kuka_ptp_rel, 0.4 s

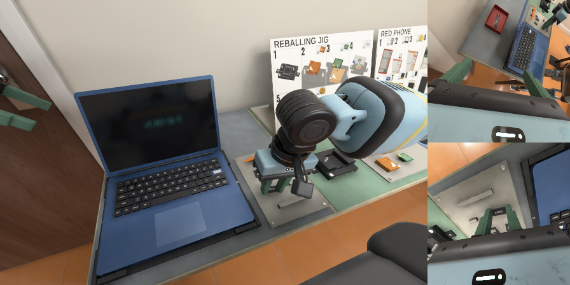R joints 124 59 -86 133 92 -92 -96, 395 -235 20, -1 0 -100, 17 99 0, 30. L joints 134 43 -86 63 -47 86 -52, 636 231 185, -1 -71 -71, -97 -17 18, 110. Torso joints 286. Base. Head -19 44. Camera 231 -27 387, 68 -23 -69, -32 -95 0

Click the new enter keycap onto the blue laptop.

R: PTP_REL {A1 -2.11, A2 -0.61, A3 -0.69, A4 -0.85, A5 -1.14, A6 1.06, A7 0.20}
R: GRIP(0.0)
L: PTP_REL {A1 -0.30, A2 -0.66, A3 -0.10, A4 -1.19, A5 0.00, A6 0.24, A7 -0.51}
SET_base({forward -0.2, left -0.1, turn_left -0.03})
